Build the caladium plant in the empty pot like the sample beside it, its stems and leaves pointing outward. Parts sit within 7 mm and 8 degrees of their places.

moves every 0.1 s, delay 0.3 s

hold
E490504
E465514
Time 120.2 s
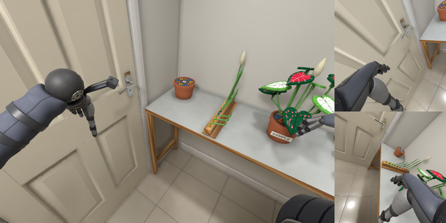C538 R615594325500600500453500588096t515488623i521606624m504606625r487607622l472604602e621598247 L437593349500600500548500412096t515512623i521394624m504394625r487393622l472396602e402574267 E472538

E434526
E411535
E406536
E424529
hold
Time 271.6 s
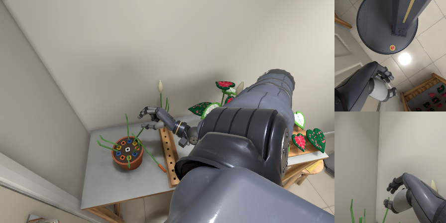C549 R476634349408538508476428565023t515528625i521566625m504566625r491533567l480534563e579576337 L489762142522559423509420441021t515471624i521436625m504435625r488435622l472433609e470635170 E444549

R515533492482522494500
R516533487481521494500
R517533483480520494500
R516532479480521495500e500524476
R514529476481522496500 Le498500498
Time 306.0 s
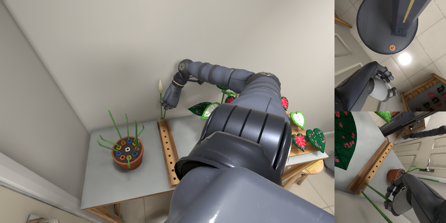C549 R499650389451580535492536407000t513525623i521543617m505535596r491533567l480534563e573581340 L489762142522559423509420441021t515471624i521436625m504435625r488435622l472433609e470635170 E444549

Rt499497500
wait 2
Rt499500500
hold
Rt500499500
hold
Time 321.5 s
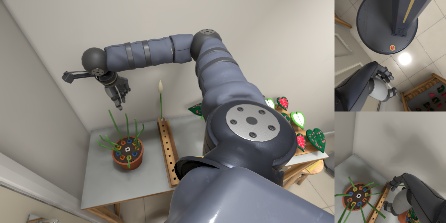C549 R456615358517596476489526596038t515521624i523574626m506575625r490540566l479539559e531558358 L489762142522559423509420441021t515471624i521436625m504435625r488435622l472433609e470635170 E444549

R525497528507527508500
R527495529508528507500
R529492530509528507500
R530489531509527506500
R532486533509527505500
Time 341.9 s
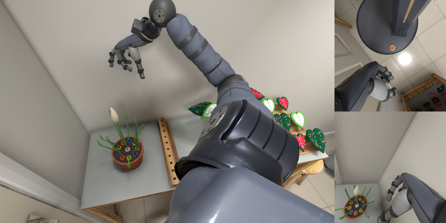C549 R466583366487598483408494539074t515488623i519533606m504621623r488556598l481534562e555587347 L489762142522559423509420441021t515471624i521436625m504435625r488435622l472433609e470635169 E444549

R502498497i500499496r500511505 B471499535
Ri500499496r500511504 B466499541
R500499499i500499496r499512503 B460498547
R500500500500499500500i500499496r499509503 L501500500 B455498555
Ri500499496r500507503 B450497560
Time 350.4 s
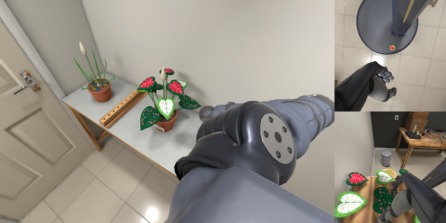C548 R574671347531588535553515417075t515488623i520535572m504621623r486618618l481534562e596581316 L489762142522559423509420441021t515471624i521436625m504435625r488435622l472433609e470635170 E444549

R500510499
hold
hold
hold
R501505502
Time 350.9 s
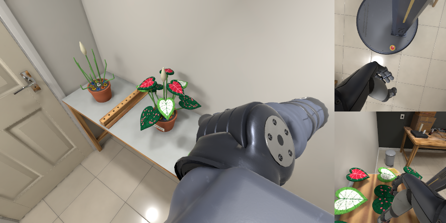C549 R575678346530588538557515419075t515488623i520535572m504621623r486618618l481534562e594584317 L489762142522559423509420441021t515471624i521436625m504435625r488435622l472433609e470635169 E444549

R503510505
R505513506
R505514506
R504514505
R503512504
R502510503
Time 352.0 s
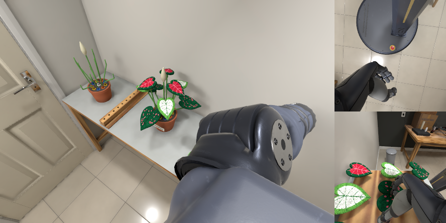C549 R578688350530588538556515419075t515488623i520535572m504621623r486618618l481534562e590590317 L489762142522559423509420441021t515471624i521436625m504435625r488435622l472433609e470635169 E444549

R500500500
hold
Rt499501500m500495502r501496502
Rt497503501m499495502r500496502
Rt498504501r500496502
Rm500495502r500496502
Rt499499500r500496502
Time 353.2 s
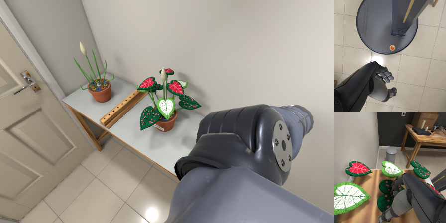C549 R578690350530588538556515419068t513491624i520535572m504613626r487611621l481534562e590591317 L489762142522559423509420441021t515471624i521436625m504435625r488435622l472433609e470635170 E444549

Rt501506501r501496501
Rt500508501
hold
Rt499508501
Rt498507501
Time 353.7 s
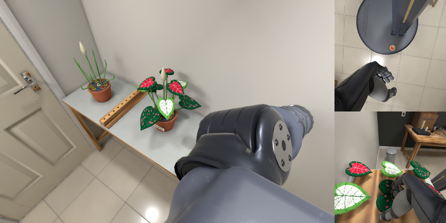C548 R578690350530588537556515419062t514496624i520535572m504609627r487608622l481534562e590591317 L489762142522559423509420441021t515471624i521436625m504435625r488435622l472433609e470635170 E444549

R500497501m500495501
R500492501
R500488500e505493499
R500486500
R500483500
R499479500
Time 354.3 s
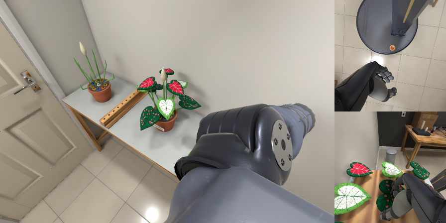C549 R578688351530588538556515419061t513497624i520535572m504610627r487609622l481534562e590590317 L489762142522559423509420441021t515471624i521436625m504435625r488435622l472433609e470635170 E444549

R498473498500500501500
R495467495499500501500
R486467491497499502500
R474471485495499505500
R464476481493499506500e501499499
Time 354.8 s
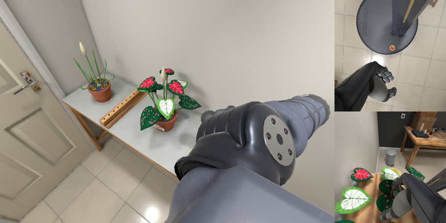C549 R578676350529588537556516419061t513496624i520535572m504609627r487609622l481534562e594582317 L489762142522559423509420441021t515471624i521436625m504435625r488435622l472433609e469635169 E444549

R458481480492499507500
R454484482491498508500
R453486483490498509500
R452487486490499509500
R450488489490498508500e478503526
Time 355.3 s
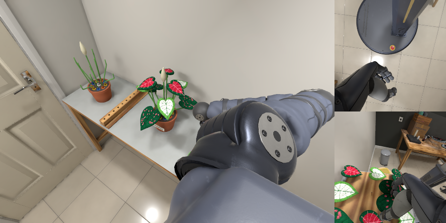C548 R562663342520593529557513419061t513496624i520535572m504609627r487609622l481534562e596578318 L489762142522559423509420441021t515471624i521436625m504435625r488435622l472433609e470635170 E444549

R450488493491498508500e473494535 Le500500500
R452489497491498508500e471491535
R453489500492499507500e470499528 Le498500498
R455489504493499505500
R457490507494499504500
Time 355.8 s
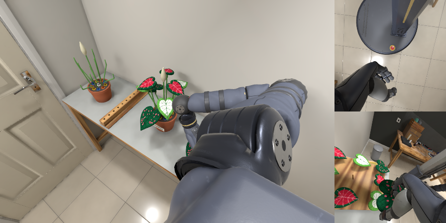C548 R535656334505599513558508419061t513496624i520535572m504609627r487609622l481534562e585579330 L489762142522559423509420441021t515471624i521436625m504435625r488435622l472433609e470635170 E444549

R455490508495498503500e466533507
R451488510496498502500e458524513
R449486513498498501500e453513517 Le501500501
R449485514499498500500e451506518
R450483514500498498500e449502516 Le502500502
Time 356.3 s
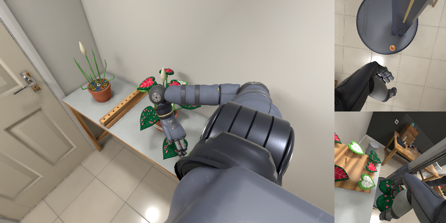C549 R507649336496600499561502421061t513496624i520535572m504609627r487609622l481534562e568589339 L489762142522559423509420441021t515471624i521436625m504435625r488435622l472433609e469635169 E444549

R451481513501499498500e447493517
R452478512502499498500e448481518
R453475510502498497500e449473517
R456469507502498497500e453467514
R461464505501499498500e459463511 Le499500498
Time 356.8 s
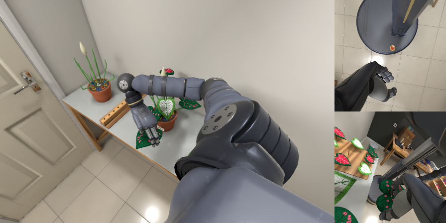C549 R484642342499600497563499422061t513496624i520535572m504609627r487609622l481534562e541592348 L489762142522559423509420441021t515471624i521436625m504435625r488435622l472433609e470635169 E444549

R471460504e469462509
R480459502500499500500e479463507
R490467500e488470505
R496477500e495479503
R498488500e498489501
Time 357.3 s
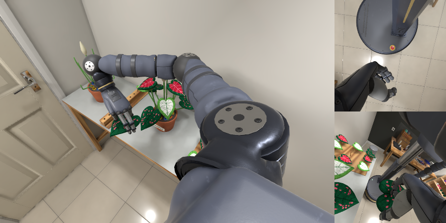C549 R461622346504600499565497424061t513496624i520535572m504609627r487609622l481534562e518574355 L490762142522559423509420441021t515471624i521436625m504435625r488435622l472433609e470635170 E444549

hold
hold
hold
hold
B504500500
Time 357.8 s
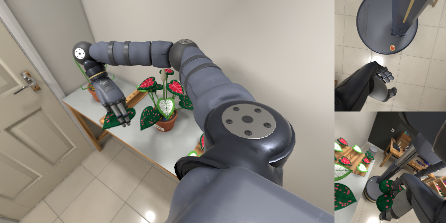C549 R459614346504600499565497424061t513496624i520535572m504609627r487609622l481534562e514564357 L489762142522559423509420441021t515471624i521436625m504435625r488435622l472433609e470635170 E444549

B512500500
B521500500
B529500499
B538500499
B545500499
B552500499
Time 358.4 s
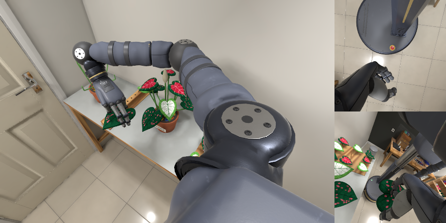C548 R458613346503600499566498424061t513496624i520535572m504609627r487609622l481534562e513565357 L489762143522560423509420441021t515471624i521436625m504435625r488435622l472433609e469635171 E444549

B557500499
B562500499
B566500499
B568500499
B569500499
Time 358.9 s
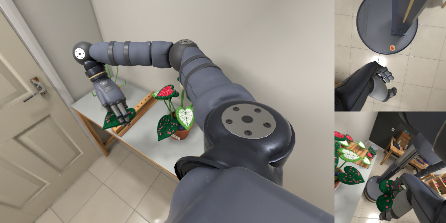C548 R458614346503600499565497424061t513496624i520535572m504609627r487609622l481534562e514564357 L489762142522559423509420441021t515471624i521436625m504435625r488435622l472433609e469635170 E444549

B569500500
B569500500
B566500500
B562500499
B558500499
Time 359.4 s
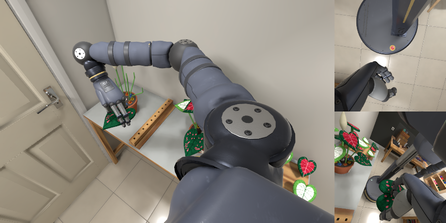C549 R459614346504600499565497424061t513496624i520535572m504609627r487609622l481534562e514564356 L489762142522559423509420441021t515471624i521436625m504435625r488435622l472433609e470635170 E444549

B552500500
B545500500
B538500500
B531500500
B522500500
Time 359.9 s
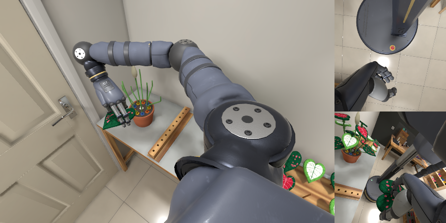C549 R459614346504600499565497424061t513496624i520535572m504609627r487609622l481534562e513564358 L490762142522559423509420441021t515471624i521436625m504435625r488435622l472433609e468635171 E444549

B512500500
hold
hold
hold
hold
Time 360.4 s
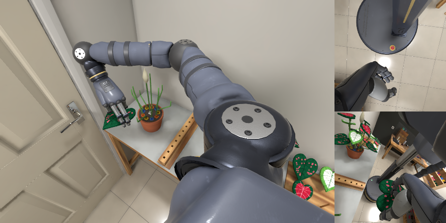C549 R459614346504600499565497424061t513496624i520535572m504609627r487609622l481534562e515564356 L490762142522559422509420441021t515471624i521436625m504435625r488435622l472433609e471635169 E444549

hold
hold
hold
hold
R501509499e500499500
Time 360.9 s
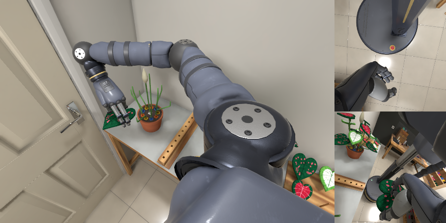C548 R458614346503600499565497424061t513496624i520535572m504609627r487609622l481534562e514564357 L489762142522559423509420441021t515471624i521436625m504435625r488435622l472433609e470635170 E444549

R500522500e498498500
R499535503e496499499
R499544507501500500500e493506498
R499546516507499499500e489511496
R500541527513498497500
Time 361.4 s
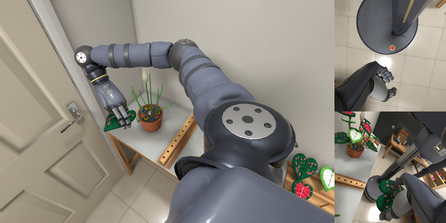C548 R458617346503600499565497424061t513496624i520535572m504609627r487609622l481534562e514564357 L489762142522559423509420441021t515471624i521436625m504435625r488435622l472433609e470635170 E444549

R502528537518498493500
R504513543521498491500
R505490541520498491500
R506474534517499492500
R505480523512499494500
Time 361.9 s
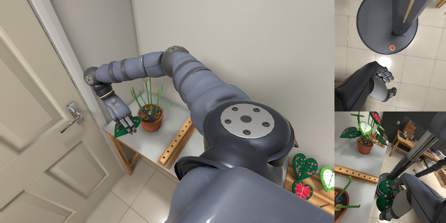C549 R459640358509598516567506426061t513496624i520535572m504609627r487609622l481534562e507568354 L489762142522559423509420441021t515471624i521436625m504435625r488435622l472433609e470635170 E444549

R503495513508499496500
R501507506
R500513502
R500510500
hold
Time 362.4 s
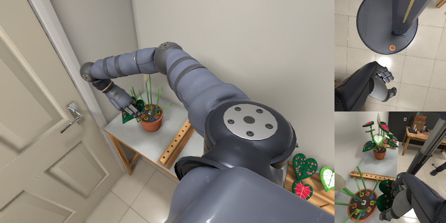C548 R462634375521589542570516431061t513496624i520535572m504609627r487609622l481534562e503565354 L489762142522559423509420441021t515471624i521436625m504435625r488435622l472433609e470635170 E444549

hold
hold
hold
R499505500500499500500e496499499
R499511500500498499500 Le498500498
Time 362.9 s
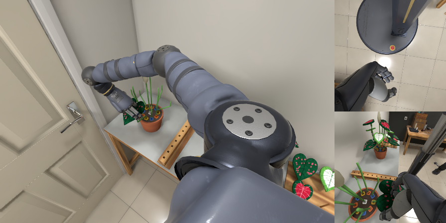C549 R462638375521588543570517431061t513496624i520535572m504609627r487609622l481534562e502567353 L489762142522559423509420441021t515471624i521436625m504435625r488435622l472433609e470635170 E444549

R499514499500498499500
R499515499500498500500
R500514500500498500500
R500513500
R500511500500499500500
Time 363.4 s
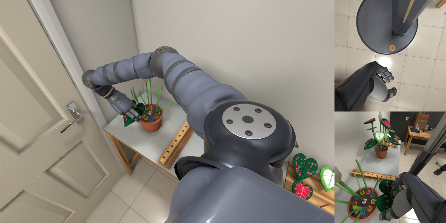C549 R461642375521588543572516432061t513496624i520535572m504609627r487609622l481534562e500568352 L489762142522559423509420441021t515471624i521436625m504435625r488435622l472433609e470635170 E444549

R500508500
R500505500
hold
hold
hold
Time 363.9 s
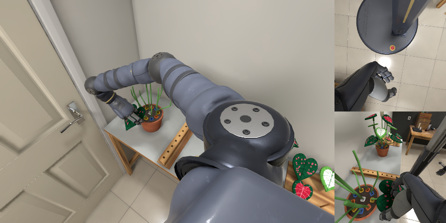C549 R461648375520588543574516434061t513496624i520535572m504609627r487609622l481534562e499571351 L489762142522559423509420441021t515471624i521436625m504435625r488435622l472433609e470635170 E444549

R501501500
R501504500
R501505499
R500504499
R500503500
R500503500
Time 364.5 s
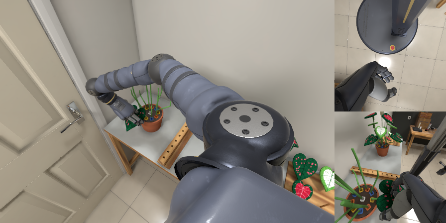C549 R462650375520588543574516434061t513496624i520535572m504609627r487609622l481534562e499572350 L489762142522559423509420441021t515471624i521436625m504435625r488435622l472433609e470635170 E444549

hold
hold
hold
R500503500
R500506500
R500507500
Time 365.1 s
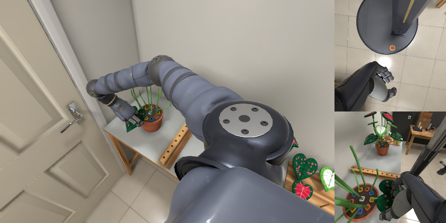C549 R462651375520588544574516434061t513496624i520535572m504609627r487609622l481534562e498573350 L489762142522559423509420441021t515471624i521436625m504435625r488435622l472433609e470635170 E444549

R500506501
R500505501
R500504500
hold
R500501500
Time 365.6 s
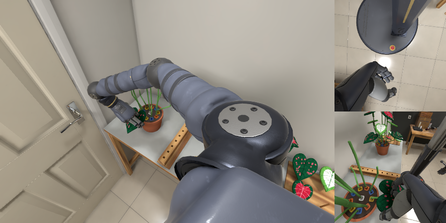C549 R462654375520588543574516434061t513496624i520535572m504609627r487609622l481534562e497575349 L489762142522559423509420441021t515471624i521436625m504435625r488435622l472433609e470635170 E444549

hold
hold
Rt504501501m500505499r499504498
hold
Rt503501501r499504498
Rt503501501m500505499r499504498
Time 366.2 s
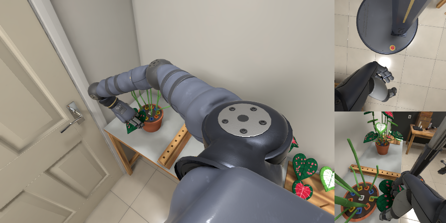C549 R461655375520588544574516434061t513496624i520535572m504609627r487609622l481534562e497576349 L489762142522559423509420441021t515471624i521436625m504435625r488435622l472433609e470635170 E444549

Rt501497500m500505499r500504499
Rt499494499m500505499
Rt498492498m500504499
Rt498493498m500503499r500503499
hold
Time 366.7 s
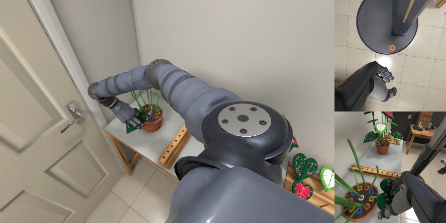C549 R461655375520588544574516434065t518496625i520535572m503617625r486615619l481534562e497575349 L489762142522559423509420441021t515471624i521436625m504435625r488435622l472433609e470635170 E444549

Rm501502499
Rm501502499r500502499
hold
R500499499m500501498r500500499
R499493496
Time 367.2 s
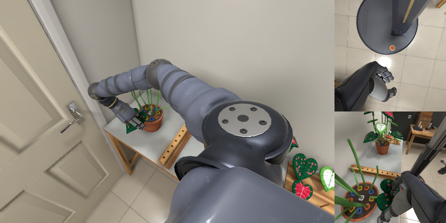C549 R461655375520588543574516434076t515488623i520535572m504622624r486619618l481534562e497575349 L489762142522559423509420441021t515471624i521436625m504435625r488435622l472433609e470635170 E444549

R497486494
R497477494
R499470493500501500500e508482507
R504469488498503503500e516481510
R510474481494505506500e527485512 Le499500499
R517490469489510510500e539494512
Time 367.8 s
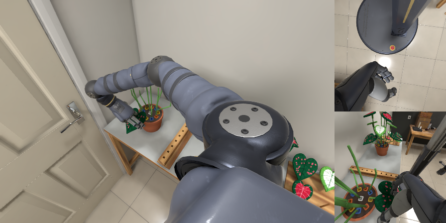C549 R461649373520588544574516434077t515487623i520535572m504623622r486619617l481534562e498573350 L489762142522559423509420441021t515471624i521436625m504435625r488435622l472433609e470635170 E444549

R521504458486514514500e548501510
R520508452484515515500
R516504449484515514500
R509498447484515512500
R503492446485513510500
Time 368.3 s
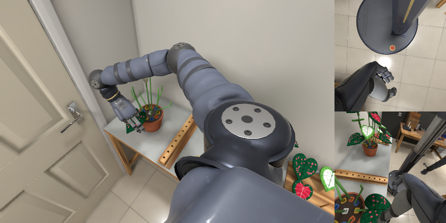C549 R467641359511595529561516423077t515487623i520535572m504623622r486619617l481534562e516567356 L489762142522559423509420441021t515471624i521436625m504435625r488435622l472433609e470635170 E444549

R497486447487511508500
R493480449488509506500e510497500
R490474453490506503500
R489469457493504501500
R488462462496502500500
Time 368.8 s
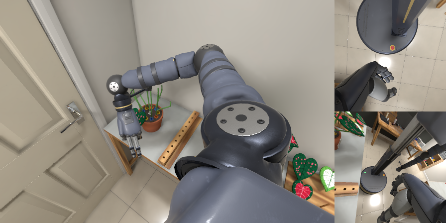C549 R470638330494600502538504407077t515487623i520535572m504623622r486619617l481534562e534568357 L489762142522559423509420441021t515471624i521436625m504435625r488435622l472433609e470635170 E444549

R489457469497501499500
R492454478498500499500e487486502
R495456487e490484502
R497466493
R499477497499500499500
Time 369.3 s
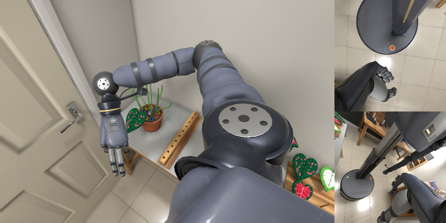C549 R465619307492599491531494405077t515487623i520535572m504623622r486619617l481534562e531565358 L489762142522559423509420441021t515471624i521436625m504435625r488435622l472433609e470635170 E444549

R500488499
R500497500
hold
hold
B498500500
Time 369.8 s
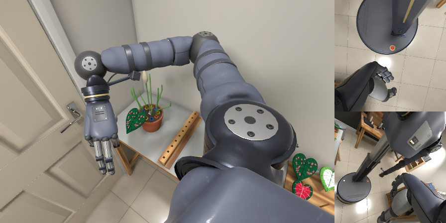C549 R463603303493599490531493405077t515487623i520535572m504623622r486619617l481534562e528560358 L489762142522559423509420441021t515471624i521436625m504435625r488435622l472433609e470635170 E444549

B492500500
B483500500
B474500501
B466500501
B458500501
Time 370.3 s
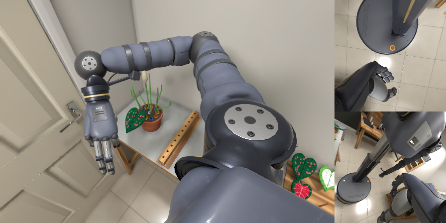C549 R464604303494599490531492405077t515487623i520535572m504623622r486619617l481534562e529560358 L490762142522559422509420441021t515471624i521436625m504435625r488435622l472433609e471635170 E444549

B451500501
B445500501
B440500501
B436500501
B433500501
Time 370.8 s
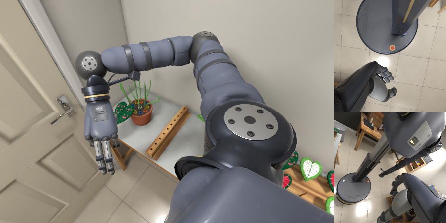C549 R463604303494599490531493405077t515487623i520535572m504623622r486619617l481534562e526560360 L490762142522559423509420441021t515471624i521436625m504435625r488435622l472433609e468635172 E444549

B431500501
B430500501
B431500502
B433500502
B436500501
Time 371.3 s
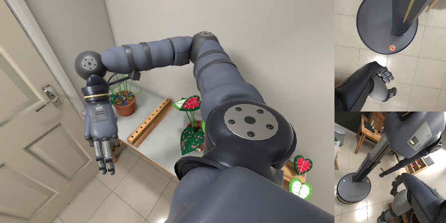C549 R463603303493599490531493405077t515487623i520535572m504623622r486619617l481534562e524560361 L489762142522559423509420441021t515471624i521436625m504435625r488435622l472433609e467635172 E444549

B440500501
B446500501
B452500501
B458500501
B466500501
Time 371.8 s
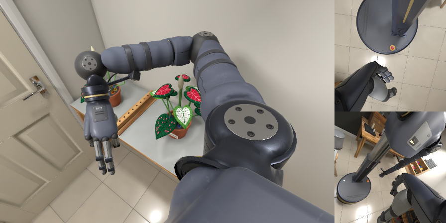C548 R463603303493599490531493405077t515487623i520535572m504623622r486619617l481534562e527560359 L489762142522559423509420441021t515471624i521436625m504435625r488435622l472433609e470635171 E444549

B474500500
B483500500
B492500500
R497501502
hold
